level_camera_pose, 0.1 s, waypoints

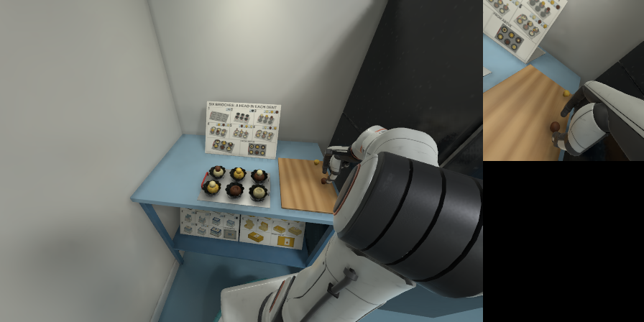R 393 516 534, 0 100 -1, 14 1 99, 24, tips 21 34 177, 22 98 178, 9 62 106, -14 57 94, -31 55 84. Base. Head -10 39. Camera 1441, 0 63 78, 100 0 0
R598629384500600499514501599024t500500500i500500500m500500500r500500500l500500500 B500500500 E500500

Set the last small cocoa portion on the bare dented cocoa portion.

R598635383500600500514500599023t500502500i499499500l501501499
